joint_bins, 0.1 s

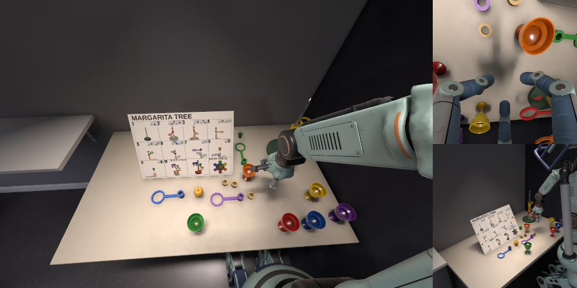R joints 2 -5 138 -9 27 31, 311 -28 129, 15 -8 -99, 89 -42 17, 48, tips 0 -27 147, 29 17 147, -30 17 147. Torso joints 162. Base. Camera 56 205 666, 62 -4 -79, -6 -100 0

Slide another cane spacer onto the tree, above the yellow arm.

119 133 132 130 126 147 85 128 128 128 128 128 128 128 128 128 128 128 128 128
